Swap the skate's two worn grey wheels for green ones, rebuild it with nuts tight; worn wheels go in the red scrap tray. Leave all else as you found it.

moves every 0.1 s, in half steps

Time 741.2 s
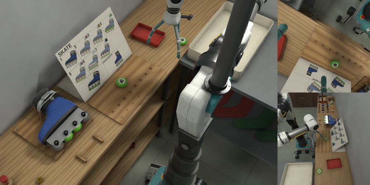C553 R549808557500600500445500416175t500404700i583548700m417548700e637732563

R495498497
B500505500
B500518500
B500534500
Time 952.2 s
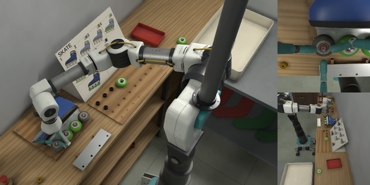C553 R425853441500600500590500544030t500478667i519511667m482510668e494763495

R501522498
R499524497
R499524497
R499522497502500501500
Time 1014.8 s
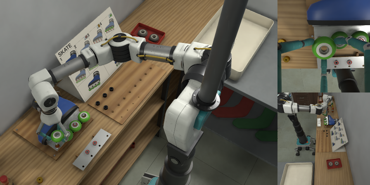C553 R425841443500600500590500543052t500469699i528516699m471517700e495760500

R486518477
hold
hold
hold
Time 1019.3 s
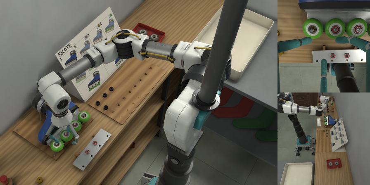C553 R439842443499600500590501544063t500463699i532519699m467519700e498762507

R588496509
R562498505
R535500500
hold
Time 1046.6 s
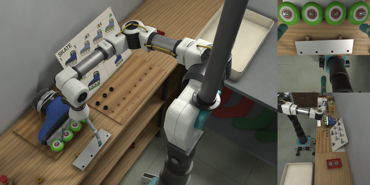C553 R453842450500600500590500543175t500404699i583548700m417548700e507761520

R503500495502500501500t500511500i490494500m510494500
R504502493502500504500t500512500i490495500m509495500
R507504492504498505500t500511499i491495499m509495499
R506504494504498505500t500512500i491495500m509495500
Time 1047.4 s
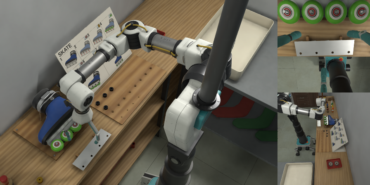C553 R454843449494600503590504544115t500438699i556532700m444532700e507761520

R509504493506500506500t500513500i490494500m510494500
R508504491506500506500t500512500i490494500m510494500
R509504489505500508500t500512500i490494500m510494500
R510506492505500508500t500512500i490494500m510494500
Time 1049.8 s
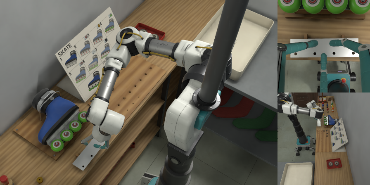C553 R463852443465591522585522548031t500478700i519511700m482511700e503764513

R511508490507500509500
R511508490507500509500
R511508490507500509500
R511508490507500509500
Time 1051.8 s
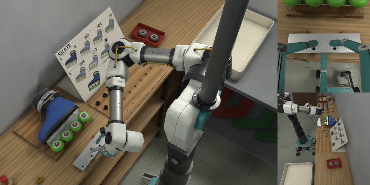C553 R468857440448579533580531552031t500478700i519511700m482511700e496767499

hold
hold
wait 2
R501510498
R501524498
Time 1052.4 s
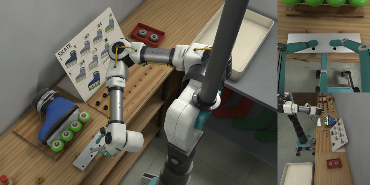C553 R468858440448579533580531552031t500478700i519511700m482511700e496767499

R500538500
R498542499
R493536503502500501500
R487524506
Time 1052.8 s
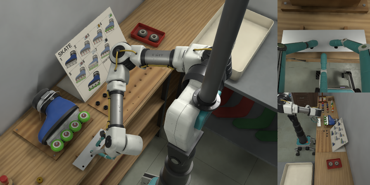C553 R468865440448579533580531552031t500478700i519511700m482511700e497771498

R482512510
R481504512
R486500508
hold
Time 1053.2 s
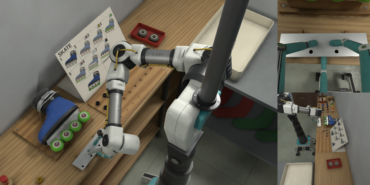C553 R465866442448579533580531552032t500478700i519511700m481511700e498771499

hold
Rt500503500i497498500
Rt500506500i495497500
hold
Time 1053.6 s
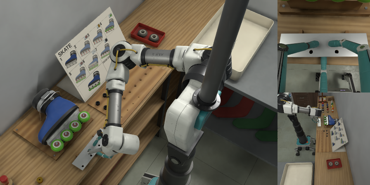C553 R464866442448579533579531552026t500482700i515509700m481511700e498771499

Rt500506500i495497500
Rt500506500i495497500
Rt500506500i495497500
Rt500506500i495497500
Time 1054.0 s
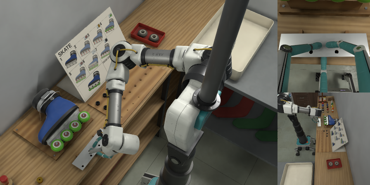C553 R464866442448579533579531552017t500489700i510505700m480511700e498771499

Rt500506500i495498500
Rt500506500i495498500
R501500498t500507499i494497499
Rt500504499i497499499m503498499
Rt500508496i492496496m510494496
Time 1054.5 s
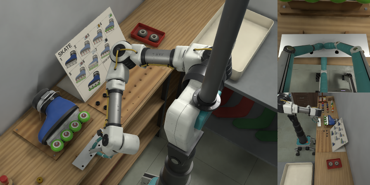C553 R464866442447578533579531552012t500493700i506503700m480512700e498771499

Rt500512494i486493493m517490494
Rt500514494i483491492m520488493
hold
hold
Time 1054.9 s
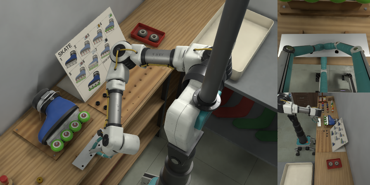C553 R464866442447578533579531552007t500496698i505502698m482510699e498771499

hold
R501490498t500515494i481490491m521488492
R498478499t500518492i477487488m525485489
R493468503t500519492i476487488m525485489
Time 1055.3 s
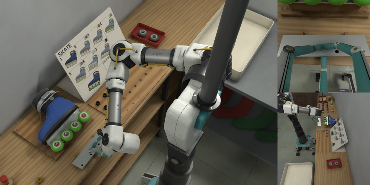C553 R464863443447578533579531552003t500497698i504502698m487508698e497770499

R490466505m522487490
R483468509
R480466509
R487456506t500512495i484490492m510494496
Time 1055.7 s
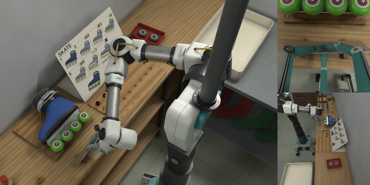C553 R461858444448579533579531552000t500497698i504504698m491506696e497766502

R493440503t500512496
R498422499e493448515
R499408497
R491404504t500514494i482488491m512493496
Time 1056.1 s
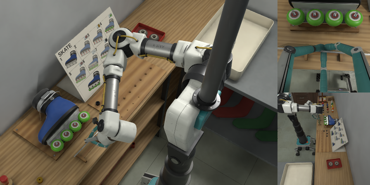C553 R461845445448579533579531552000t500497698i504504698m490505696e496758504

R478412513502500504500t500516493i479486489m515492494
R455438529504502505500t500518492i477485488m517490493
R436466541505502508500
R423488550507504509500
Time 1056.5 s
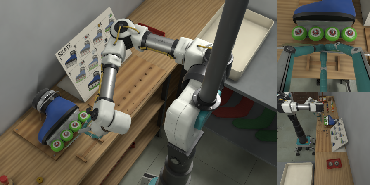C553 R452835450446576535579532552000t500498698i503504698m491505696e497749508

R420496552508502510500
R420500552507502511500
R422502551505502510500
R435510542505502508500
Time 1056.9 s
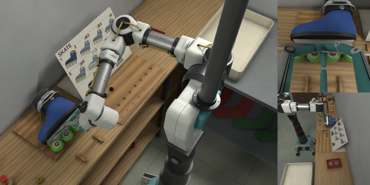C553 R438835460442572539578535552000t500498698i503504698m491505696e498747511

R450516533
R464520521
R477520514
hold
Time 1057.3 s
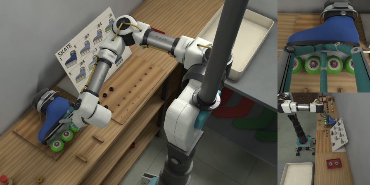C553 R432839464442571539578535552000t500498698i503504698m491505696e499749512

R496506502
hold
hold
hold
R499506497t500515494i480487490m514492495
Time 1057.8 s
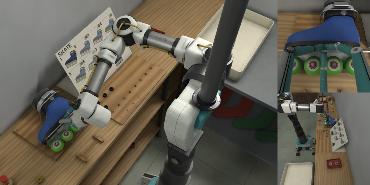C553 R432839464442571539578535552000t500497698i503504698m491505696e499749512

R499512497t500513494i483488491m511493496
R503518495t500512495i484489492m510494497
R508518491t500511496i485489493m508495497
R514518488t500510496i486490494e496512491
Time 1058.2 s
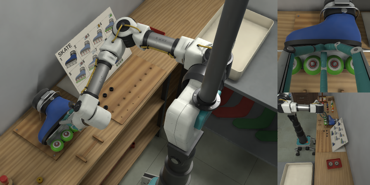C553 R432841464441571539578535552000t500497698i504504699m491506696e499751512

R517520487i487491494m507496498e496512491
R514520488m506496498e496510491
R513518489t500509496
R509512493i487491494
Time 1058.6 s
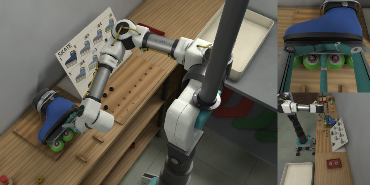C553 R435845462441571539578535552001t500497698i504504699m490506697e498752510

Rt500509497
hold
R499500497
hold
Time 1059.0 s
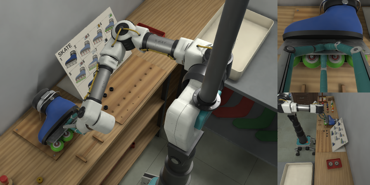C553 R435846462441571539578535552001t500497698i504504699m489506697e498753510

hold
R500502496
R503504495
R504508493
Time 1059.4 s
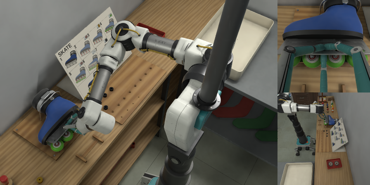C553 R435846462441571539578535552002t500497698i504504699m489507697e498753510

R506508494m508495497
R506506494
R506504494
R507502492
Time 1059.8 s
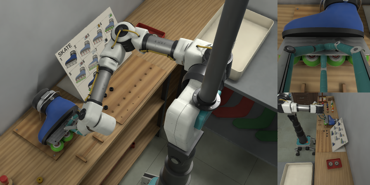C553 R436847461441571539577535552002t500497698i505503699m488507698e498754509

R507500492
R507500492
hold
R503502495500500500500
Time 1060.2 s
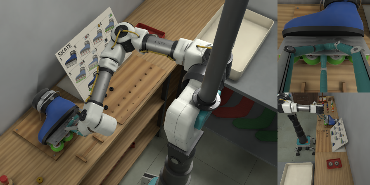C553 R437847461441570540578535552003t500497699i505503699m488507698e498755509

hold
R502504497
R502506497
R499508497
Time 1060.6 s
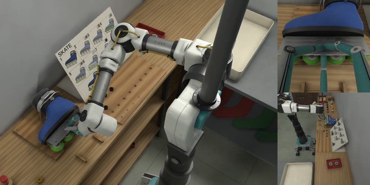C553 R437847461441570540577536552003t500497699i505503699m488507698e498755509

hold
hold
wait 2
R501500498
Rt500504498i492495496m507496497
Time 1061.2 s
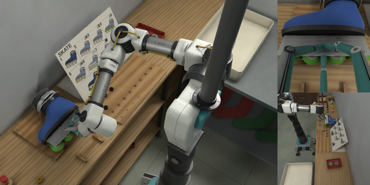C553 R437849461441570540577535552003t500497699i505503699m487507699e498755508

Rt500493500i503501499m502499499
Rt500486501i510506501m498502501
Rt500487501i510507501m497502501
Ri508505501m497502501
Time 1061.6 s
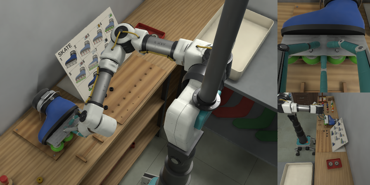C553 R437849461441571539578535552023t500482699i514508699m484509700e498756509

hold
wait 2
R507500492
R514502488
R522494483
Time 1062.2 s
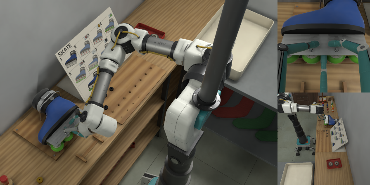C553 R438849460441571539578535552025t500481699i516509699m483510700e498756508

R522480483m501499500
R519466484m502499500
R515460486
R511468490
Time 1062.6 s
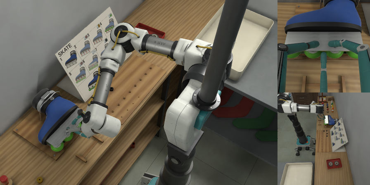C553 R441845458441571539577535553024t500481699i516509699m484509700e498754508

hold
Rm499500500
hold
hold
R500484500
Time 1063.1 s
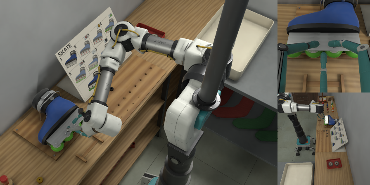C553 R442843457441571539578535552024t500481699i516509699m484509700e497753508

R503472507502496497500t500497500i502501500m498502500
R512472526504488486500t500495500i504502500m496503500
R521482550508478475500
R531490580511466462500
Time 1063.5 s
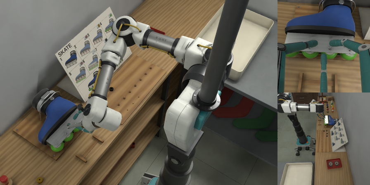C553 R443839461444574538576529558033t500477699i519511699m480511700e500748513

R541492602512456453500
R548492618510446448500e593414610
R551492621509442447500e602414601
R550494623506438448500e613426596
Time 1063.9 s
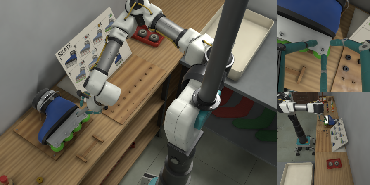C553 R452839480457586529560504580034t500476699i520511699m480512700e514734531

R549494620503436448500
R545502616501434452500
R539514605497432454500
R529538583494430456500
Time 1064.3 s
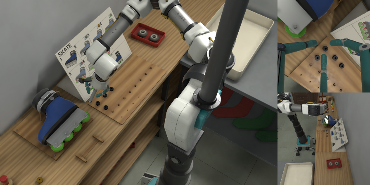C553 R461840500475595517524489596034t500476699i520511699m480512700e531726544

R519562561490430459500
R509584536488434465500
R501590517487440471500
R498578503490452478500
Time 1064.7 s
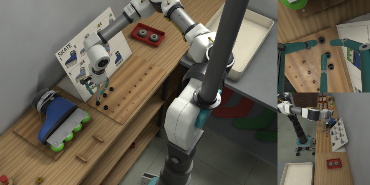C553 R464854508493600504483495598034t500476699i520511699m480512700e534735546

R498556499492466486500
R499530497495480492500
hold
hold
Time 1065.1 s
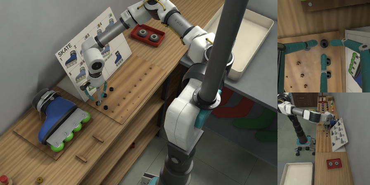C553 R465861508500600500468500595034t500476699i520511699m480512700e531742545

hold
hold
R499510497
R499522497
R499530497
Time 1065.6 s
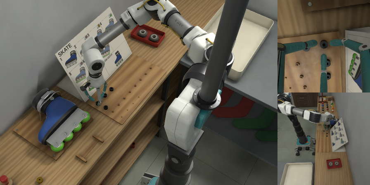C553 R464863508500600500468500595034t500476699i520511699m480512700e531743544

R499530497502500501500
hold
R499508497
hold
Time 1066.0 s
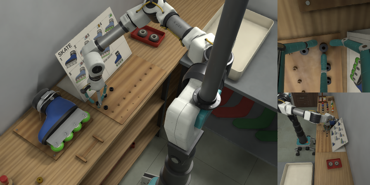C553 R464867508500600500468500595034t500476699i520511699m480512700e530746544

Rt500503500i498499500m503498500
Rt500505500i496498500m505497500
R502498497t500505500i496498500m505497500
Rt500505500i496498500m505497500
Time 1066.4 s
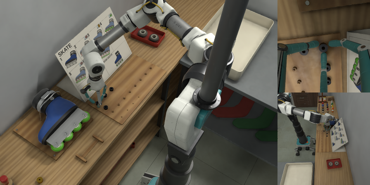C553 R464867508500600500468500595025t500481699i517510699m484509700e530746544

Rt500505500i496498500m505497500
Rt500505500i496498500m505497500
Rt500501500i499500500m501499499
Rt500504498i495497498m506496497
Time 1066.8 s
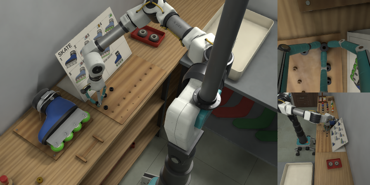C553 R464867508499600500468500595019t500485700i515509700m487507700e530746544

Rt500508497i489493496m511493495
Rt500511496i486491494m515492494
hold
Rm514493495
